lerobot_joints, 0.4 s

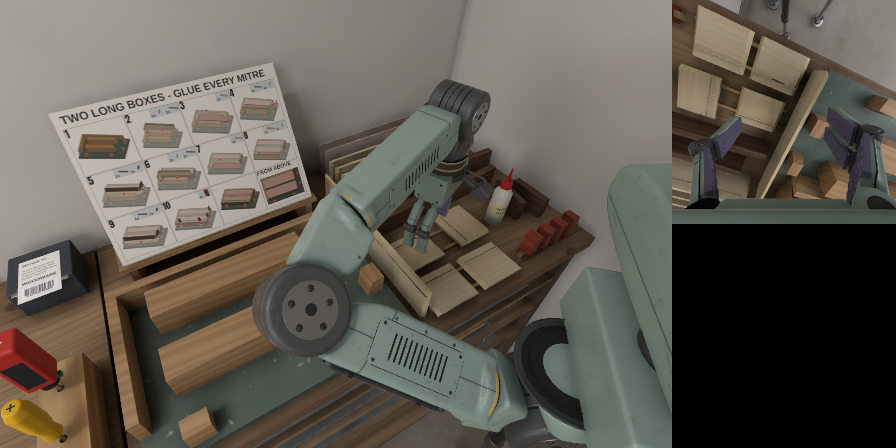R joints -12 116 59 120 52 101 85, 398 -282 173, 0 1 -100, 40 91 1, 101. Torso joints 600. Base. Camera 445 244 693, 18 -68 -71, -97 -24 -1
{"j1.pos": -12.0, "j2.pos": 115.7, "j3.pos": 59.1, "j4.pos": 120.0, "j5.pos": 51.6, "j6.pos": 101.0, "j7.pos": 84.9, "grip.pos": 84, "t1.pos": 599.9, "forward.pos": 0.0, "left.pos": 0.0, "turn_left.pos": 0.0}

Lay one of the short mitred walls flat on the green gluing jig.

{"j1.pos": 4.5, "j2.pos": 112.9, "j3.pos": 69.6, "j4.pos": 116.3, "j5.pos": 60.3, "j6.pos": 96.5, "j7.pos": 86.2, "grip.pos": 84, "t1.pos": 598.5, "forward.pos": -0.3, "left.pos": 0.1, "turn_left.pos": 0.0}
